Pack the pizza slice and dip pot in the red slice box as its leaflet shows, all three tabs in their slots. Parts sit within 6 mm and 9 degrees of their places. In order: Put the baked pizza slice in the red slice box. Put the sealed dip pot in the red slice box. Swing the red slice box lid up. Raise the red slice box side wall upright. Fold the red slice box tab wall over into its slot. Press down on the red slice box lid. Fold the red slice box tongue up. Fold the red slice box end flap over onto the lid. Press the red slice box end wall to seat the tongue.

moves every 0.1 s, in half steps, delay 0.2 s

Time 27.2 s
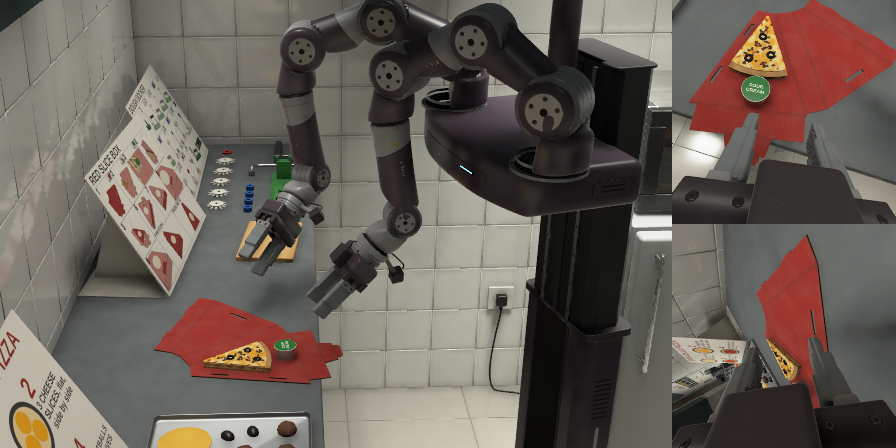C524 R462711661450558436536582545050e488610703 L494716628431571485479500598052e531606640

B492511507
hold
hold
hold
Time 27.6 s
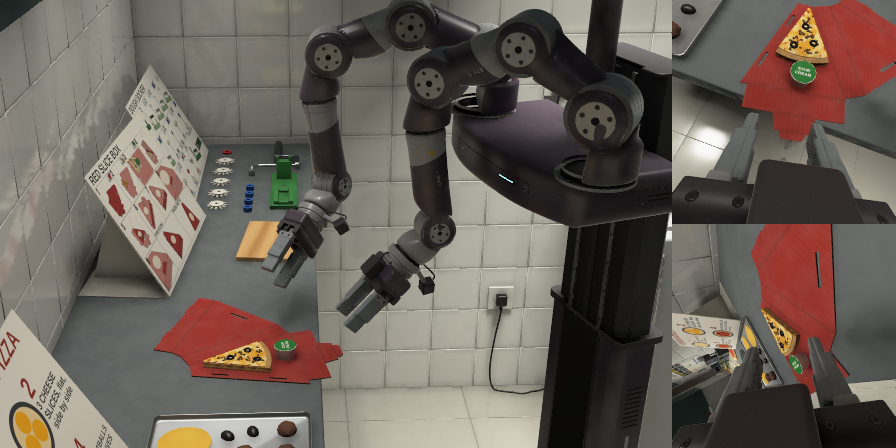C524 R471711651452558434534582547050e497610691 L505715618432571483476500597052e543606630

hold
hold
hold
hold
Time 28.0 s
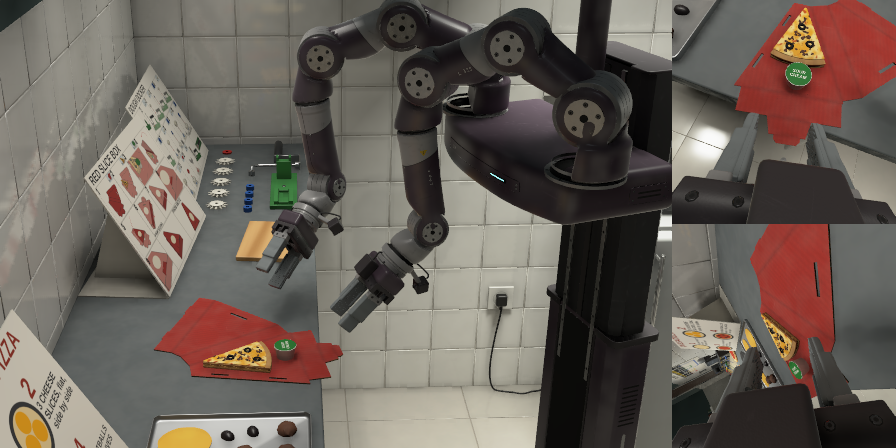C524 R469712651453558434535582546050e497610691 L503716619432571483476501597052e543606630

hold
hold
R498524499 L492528503
R496550499 L486556510501500503497
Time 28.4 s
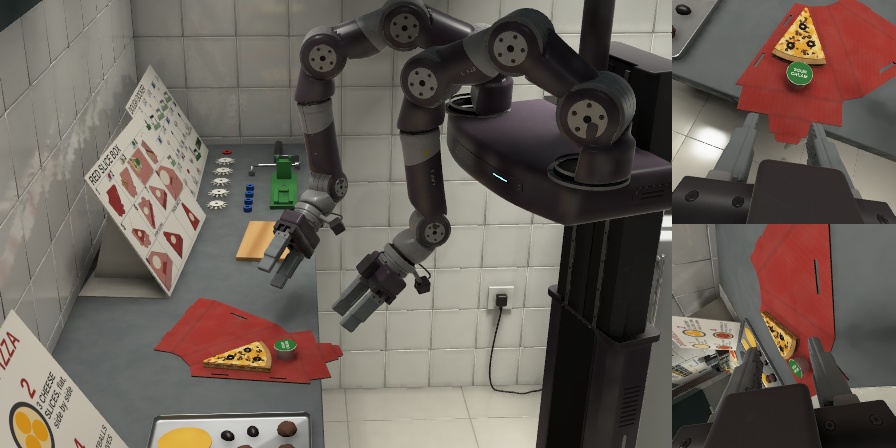C524 R470712651452558434535582546050e497610691 L504716619432571483476501597052e543606630

R494560498 L483566511
R494556498 L486560510
R494544493 L493544506
R494528489 L501526503
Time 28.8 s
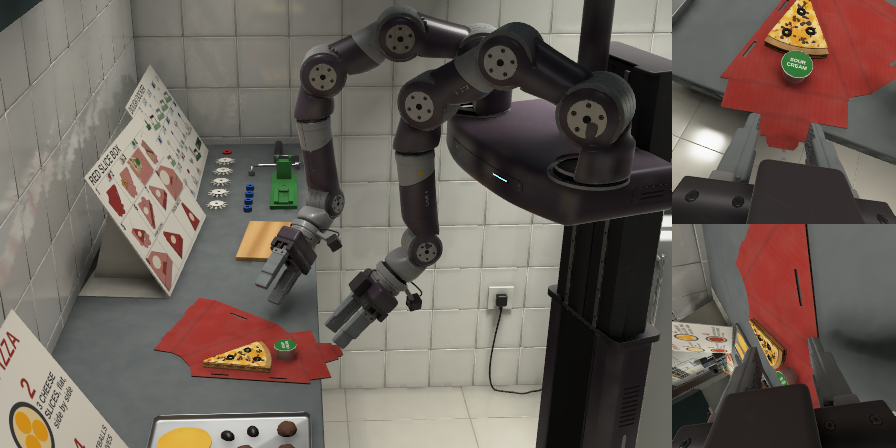C524 R468721651453558434535582546050e497619691 L500726621431571482476500597049e542616631

R497512490502500501500 L504512500
hold
hold
L501500498500500500460
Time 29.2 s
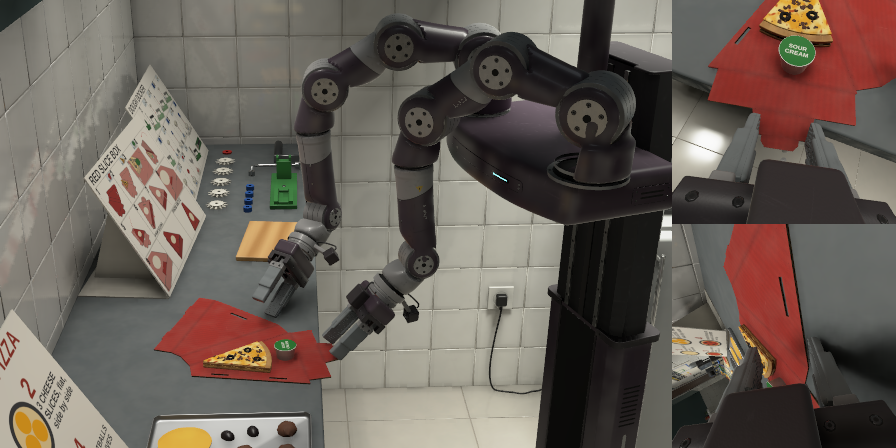C524 R467727650452558434534581547050e497626690 L499732622431571483476500597049e542623631

L501500498500500500460
L503500499500500500461
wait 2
L501498498501500498500
L501496498501500496500
